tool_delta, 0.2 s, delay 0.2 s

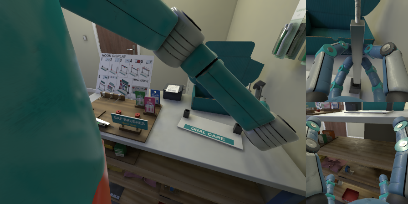R 223 411 -20, -7 -5 100, 68 73 9, 126, tips 0 -73 123, 72 0 123, 0 72 123, -72 0 123. L 355 225 371, 46 19 87, 58 -80 -14, 19, tips 0 17 121, 16 0 122, 0 -16 123, -17 0 122. Base. Head 57 30. Camera 1226, 0 50 86, 100 0 0

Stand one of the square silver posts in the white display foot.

R500500500i500500500m500500500 L485509506493501521485t500476484i466500473m500535471r534500474 B500500500 E499500
